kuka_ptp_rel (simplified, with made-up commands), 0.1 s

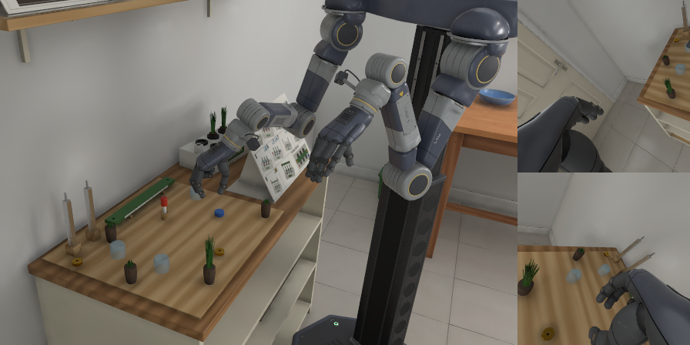R joints 24 23 -45 90 -8 -77 41, 543 -173 205, 0 -1 -100, 95 -32 0, 34, tips 15 22 124, 24 72 126, 6 71 125, -10 40 66, -21 39 59. L joints -13 26 1 126 -9 -116 6, 429 145 384, 0 0 -100, -100 0 0, 96, tips 15 12 123, 21 -106 124, 4 -106 125, -13 -107 122, -28 -104 102. Torso joints 834. Base. Camera 1129 804 835, -54 -71 -45, -81 58 5

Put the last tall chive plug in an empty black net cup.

R: PTP_REL {A1 -3.95, A2 2.98, A3 0.14, A4 -4.29, A5 0.93, A6 0.83, A7 2.65}
R: GRIP(34.3)
